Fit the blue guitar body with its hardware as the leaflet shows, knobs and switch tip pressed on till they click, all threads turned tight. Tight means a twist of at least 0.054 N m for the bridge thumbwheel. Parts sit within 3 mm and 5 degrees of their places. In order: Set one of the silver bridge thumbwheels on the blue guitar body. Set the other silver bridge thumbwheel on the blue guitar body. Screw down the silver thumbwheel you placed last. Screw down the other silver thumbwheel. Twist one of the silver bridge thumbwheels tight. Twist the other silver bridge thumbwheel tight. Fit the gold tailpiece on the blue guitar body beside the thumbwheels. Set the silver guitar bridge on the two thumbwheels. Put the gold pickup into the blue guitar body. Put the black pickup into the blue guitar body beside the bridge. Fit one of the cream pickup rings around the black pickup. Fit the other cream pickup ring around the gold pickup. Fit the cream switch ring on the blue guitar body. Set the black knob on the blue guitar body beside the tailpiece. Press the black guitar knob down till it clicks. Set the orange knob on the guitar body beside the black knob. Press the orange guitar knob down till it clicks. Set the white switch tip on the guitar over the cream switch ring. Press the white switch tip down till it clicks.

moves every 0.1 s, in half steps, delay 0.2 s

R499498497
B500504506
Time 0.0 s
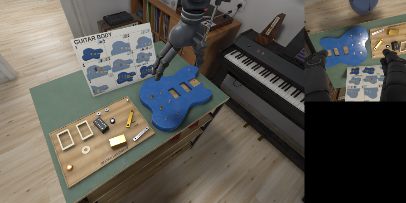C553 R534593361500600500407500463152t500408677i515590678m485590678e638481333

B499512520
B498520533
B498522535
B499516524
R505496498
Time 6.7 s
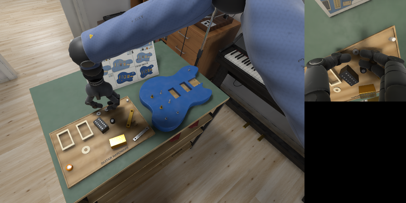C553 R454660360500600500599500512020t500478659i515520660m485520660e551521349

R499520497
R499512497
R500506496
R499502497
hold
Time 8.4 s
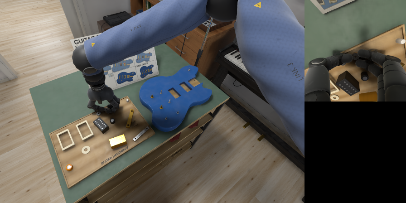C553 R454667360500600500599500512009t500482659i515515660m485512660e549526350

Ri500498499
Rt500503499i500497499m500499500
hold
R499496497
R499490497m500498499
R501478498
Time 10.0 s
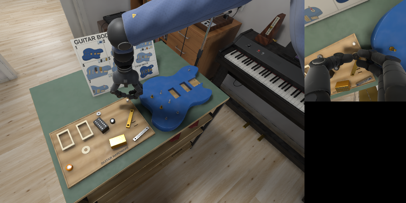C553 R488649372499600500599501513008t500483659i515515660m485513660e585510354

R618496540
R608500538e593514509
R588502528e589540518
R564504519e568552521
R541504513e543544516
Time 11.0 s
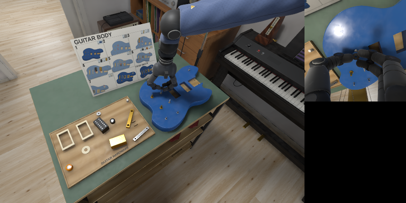C553 R524650385500600500599500513008t500483659i515515660m485513660e621520359

hold
hold
hold
R499498497
hold
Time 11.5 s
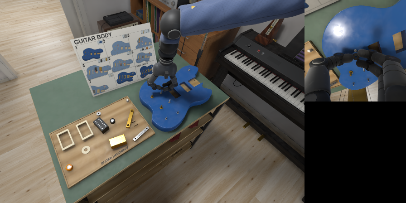C553 R524650385500600500599500513008t500483659i515515660m485513660e622522359

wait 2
R499498497
R497502496
R497506496
R499508497
R499508497
R499508497
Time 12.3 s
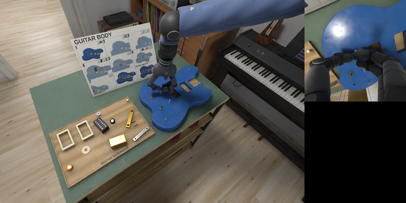C553 R524651385500600500599500513008t500483659i515515660m485513660e621522359

R499508497
R499508497
R499508497
R499508497
R499508497
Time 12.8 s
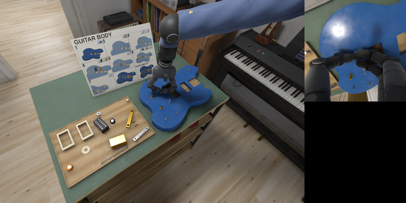C553 R524655385500600500599500513008t500483659i515515660m485513660e621525360

R499508497
R499506497
R499504497
R499502497
R499500497
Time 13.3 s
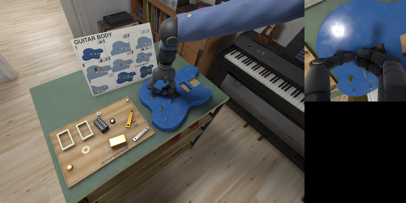C553 R524657385500600500599500513008t500483659i515515660m485513660e621526361

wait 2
R499500497t500501499i500497498m500499499
Rt500500501i500499500m500499500
Rt500498500i500502500m500502500
Rt500497500i500503500m500503500
Rt500495500i500505500m500505500
R499498497m500506500
Rt500498500
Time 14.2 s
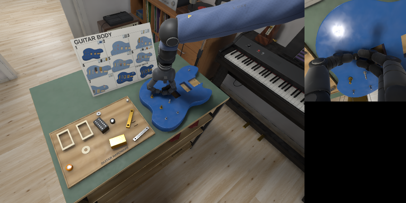C553 R524658385500600500599500513012t500481659i515517660m485515660e620526361

R500494496
R499482497m500501500
R494468495
R469460485
R439462474
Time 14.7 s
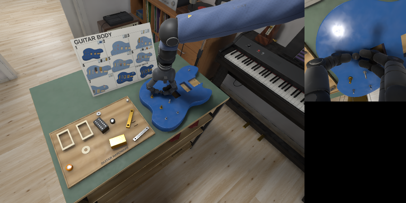C553 R524656385500600500599500513019t500478659i515520660m485520660e621525361

R410476462499498497500
R391492455
R384500452500498500500e393504502
R385504452502498501500e394508499
R386506451501496503500e396512495
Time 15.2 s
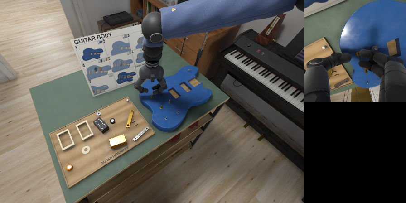C553 R503650377501600500599499514019t500478659i515520660m485520660e599523361

R386508451
R387510453500498500500
R387512453500498500500
R385512453
R390514452501498503500e396520473
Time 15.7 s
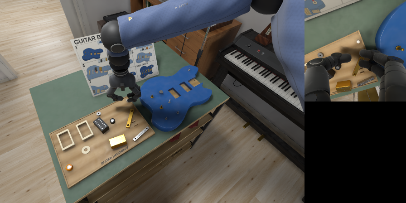C553 R472653365501600500599499516019t500478659i515520660m485520660e570526357

R406512460e411520473
R427510468
R451508477
R471504486
R486500493
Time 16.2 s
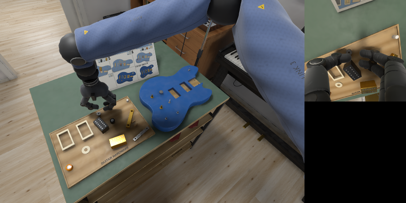C553 R447657355500600500599500517019t500478659i515520660m485520660e548531351

R495498497
hold
R499498497500498500500
hold
hold
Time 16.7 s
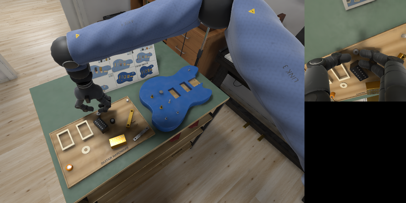C553 R445658354500600500599500517019t500478659i515520660m485520660e547531351

hold
R502508496
R502520496
R502528496
R499530497
R499528497
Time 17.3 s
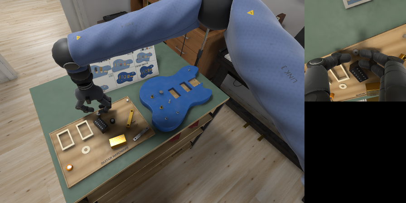C553 R445660354500600500598500518019t500478659i515520660m485520660e547533351

R499522497
R499512497
R499506497
R499502497
hold
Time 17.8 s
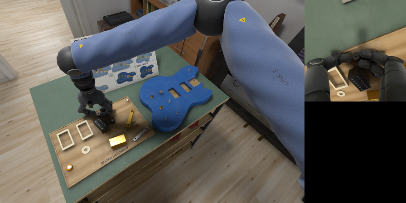C553 R445667354500600500598500518019t500478659i515520660m485520660e546537352

hold
hold
Rt500505500i500495500m500495500
hold
Rt500505500i500495500m500495500
Rt500504500i500494500m500495500
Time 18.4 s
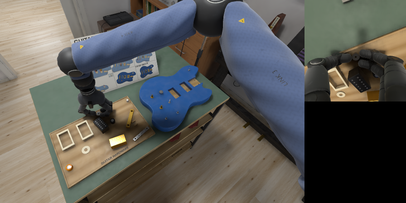C553 R445668354500600500598500518013t500482659i515517660m485517660e546538352

Rt500503500i500495500m500495500
Rt500499499i500499499m500500499
Rt500501498i500498498m500499498
Rt500503497i500497497m500498498
Rt500503498
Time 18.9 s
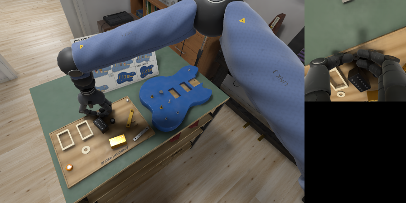C553 R445668354500600500598500518009t500483658i515514661m485515660e545538352

Rt500503499
hold
hold
R499492497
R502484496
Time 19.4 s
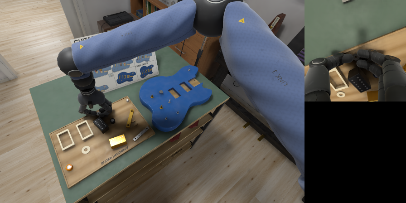C553 R445668354500600500598500518009t500483658i515514660m485515660e546538352

R504470497
R511458501
R535448505
R566446509500502500500
R599452516e591462523
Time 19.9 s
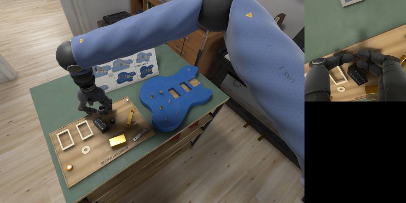C553 R447661354500600500598500518009t500483658i515514660m485515660e548534352

R617460520501502498500m500497499e606464523
R625470521499504497500e617474524
R627480522e618486522
R628486523499502497500e620488517
R629488521499502497500e620492513
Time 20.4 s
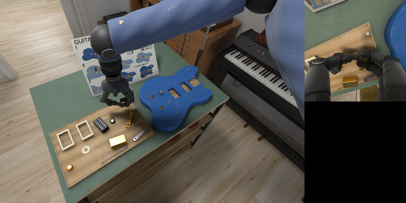C553 R479650360499600500599500515009t500483658i515514660m485514660e580523359

R629490521498504499500e623496507
R629494521e623500503
R628498520499502497500e620504499
R625500521501502498500e616506493
R605502516501502498500
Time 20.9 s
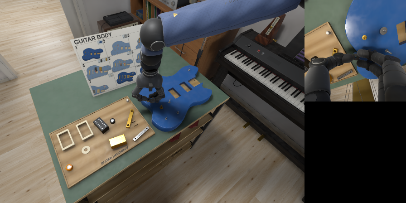C553 R514649367499600500599501513009t500483658i515514660m485514660e615521360

R583502512
R554500508
R531502504
R515500501
hold
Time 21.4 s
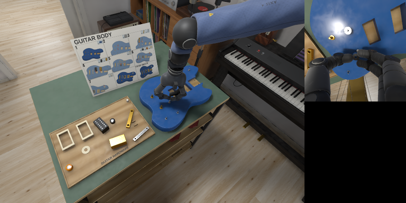C553 R533650370499600500599501512009t500483658i515514660m485514660e633523358

R501498498
hold
hold
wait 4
R499498497
R498502499
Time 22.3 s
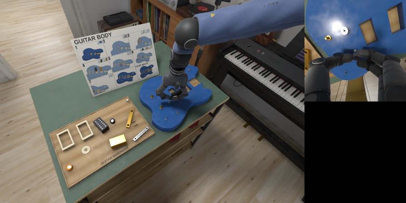C553 R535650370500600500599500512009t500483658i515514660m485514660e635523357

R496506498
R497508496
R499508497
R499508497
R499508497
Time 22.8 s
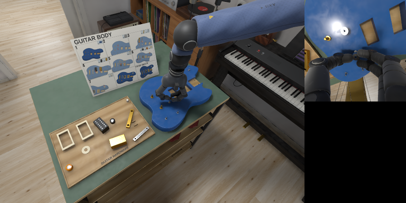C553 R534652371500600500599500512009t500483658i515514660m485514660e634525358

R499508497
R499508497
R499508497
R499508497e496504503
R499508497
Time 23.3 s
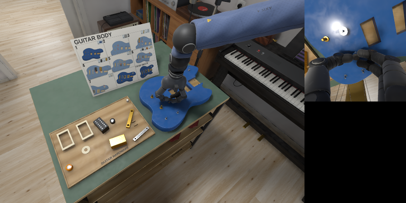C553 R534655371500600500599500512009t500483658i515514660m485514660e633526359

R499508497
R499506497
R499502497
hold
hold
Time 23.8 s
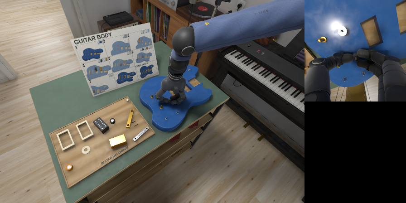C553 R535658371500600500599500512009t500483658i515514660m485514660e633527359

R499500497t500502499i500499499m500498499
Rt500499500i500499500m500499500
Rt500498500i500502500m500502500
Rt500497500i500503500m500503500
Rt500496500i500505500m500505500
Ri500505500
Rm500503500
R499494497
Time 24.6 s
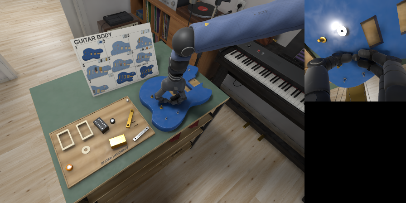C553 R534658371500600500599500512017t500479658i515518660m485518660e633527359

R499482497
R504464497
R521446503500494500500
R545438508500484500500
R578448517500470500500e577478468
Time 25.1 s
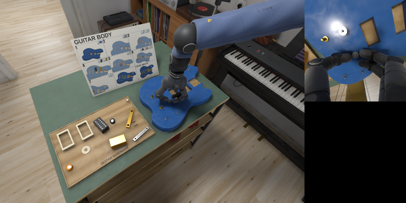C553 R535653371500600500599500513019t500479658i515520660m485520660e634525359

R602466524498462499500e594490465
R596482521498464499500e585504469
R576494516501472498500e564508477
R549500510501484498500
R524500505501492498500
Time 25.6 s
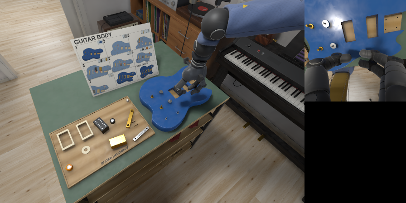C553 R559644377499600500591501542019t500479658i515520660m485520660e658522349

hold
R501498498
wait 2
Rt500499501
Rt500492508i500508507m500508507
Rt500472518i500530518m500530518
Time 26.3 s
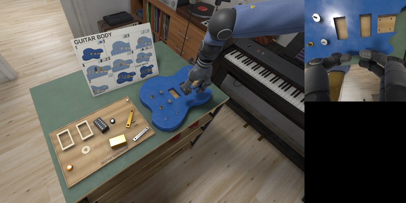C553 R563645378500600500589500545019t500478658i515520660m485520660e660522348

Rt500452520i500548519m500548519
Rt500441510i500555511m500555511
Ri500538502m500539502
Rt500475496i500522498m500522498
Ri500512498m500512498
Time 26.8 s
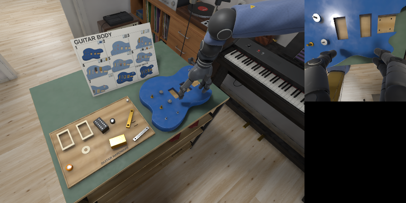C553 R562645378500600500589500545139t500417679i515579680m485579681e660522348

hold
R499498497
R499510497
R498522499
R498530499
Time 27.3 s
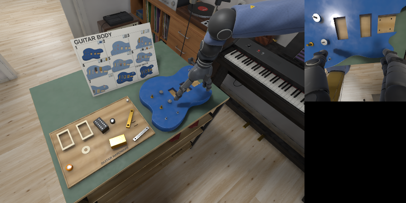C553 R562646378500600500589500545152t500408676i515591678m485591678e660523348

R498530499
R501526498
R497518496
R481510493
R464502492e465496512
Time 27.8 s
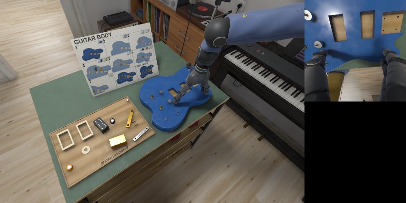C553 R562653378500600500589500545152t500407676i515591678m485591678e659526350

R459498494
R463496498
R470496508
R476498518
R484498524t500502501
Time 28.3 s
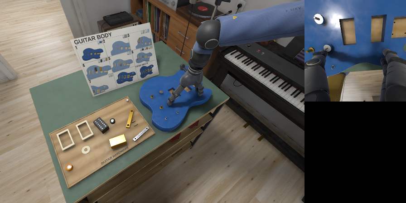C553 R553654377500600500589500546152t500407676i515591678m485591678e650525353

R495498524
R509498524
R518498522t500504502e514520502
R524498525e527536504
R531498523t500505503e529532500
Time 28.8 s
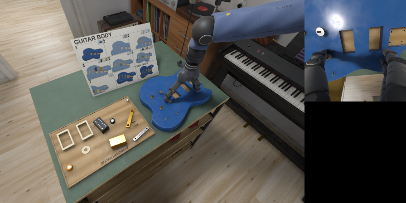C553 R553654384500600500589500545152t500405675i515591678m485591678e650527354

R539498501t500503502
R541496473t500500499
R526496450t500499499
R505496443t500498499
R479496459
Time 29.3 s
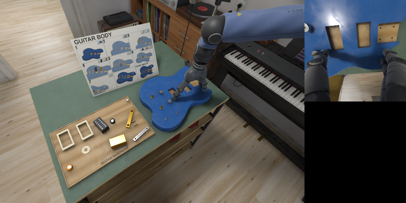C553 R562654382500600500589500545152t500410677i515591678m485591678e660531352

R462498482
R459500494e462494515
R466498497
R470498508t500499499
R474500517
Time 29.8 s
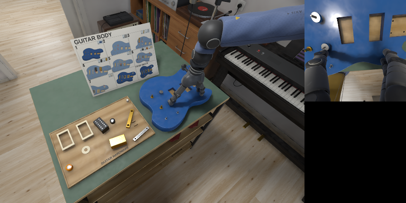C553 R555654377500600500589500546152t500408677i515591678m485591678e654530354

R484500524
R496498527t500502501
R508496526t500503502
R517496521t500504502
R525498523t500505502
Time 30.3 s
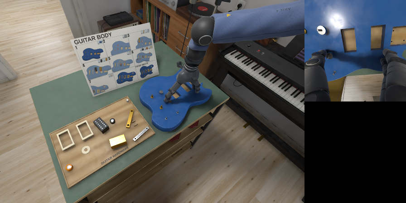C553 R552654383500600500589500545152t500405675i515591678m485591678e650530355

R531498523t500506502
R539498501e530502488
R541496473t500499500
R528496451
R504496444
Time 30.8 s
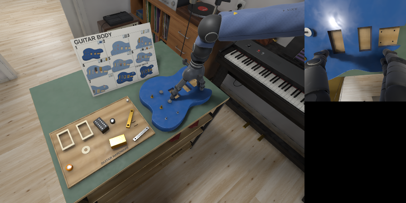C553 R560654386500600500589500545152t500411677i515591678m485591678e655531354

R477498460
R462498482
R461498493
R466498497
R470500508500502500500t500498499e468496511
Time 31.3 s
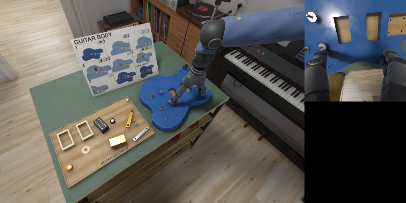C553 R558654377500600500589500546152t500410678i515591678m485591678e657531353

R474500517
R484498525t500501500
R496498527
R508496526t500503501
R517498521
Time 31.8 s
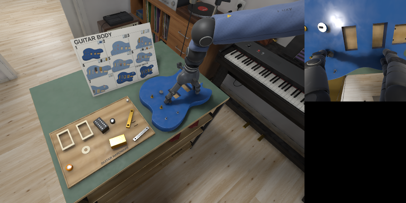C553 R551654382500600500589500546152t500405675i515591678m485591678e650530355

R525498523t500504502
R531498523t500505502
R539498501
R541496473t500501500
R528496451t500498500e534500485
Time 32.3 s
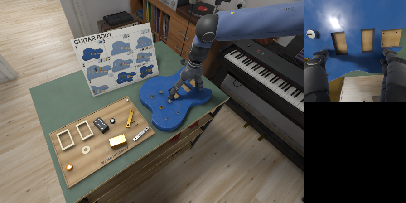C553 R558654388500600500589500545152t500409677i515591678m485591678e653531355

R504496444
R477496460t500499500
R460498481
R460500492
R466498497
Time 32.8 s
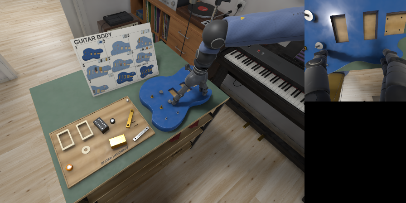C553 R558654377500600500589500545152t500409677i515591678m485591678e657530353

R472498509t500499499
R476500518
R484500524
R494498526
R508496526
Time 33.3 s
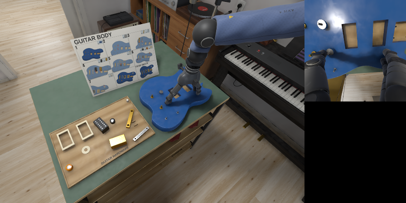C553 R552654379500600500589500546152t500406675i515591678m485591678e651530355

R518496522t500503502e508500497
R526498524t500504502e513500495
R531498523t500505502
R539498501
R541496473t500499500
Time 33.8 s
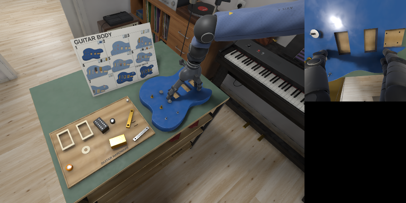C553 R556654387500600500589500545152t500408677i515591678m485591678e652530355

R526496450
R507496443
R497496463
R498498486
hold
